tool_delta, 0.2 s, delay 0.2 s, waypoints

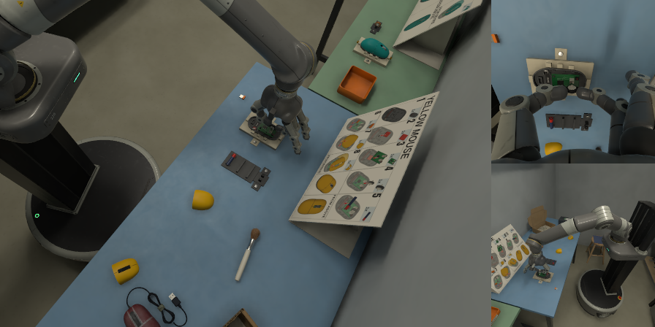R 158 810 515, 0 100 0, 86 0 -51, 14, tips 0 -22 158, 30 100 174, 0 16 160, -30 100 174. Camera 861, 8 90 43, 100 -9 0

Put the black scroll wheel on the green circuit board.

R500500506500500500486t500503498i500501499m500496497r500501499
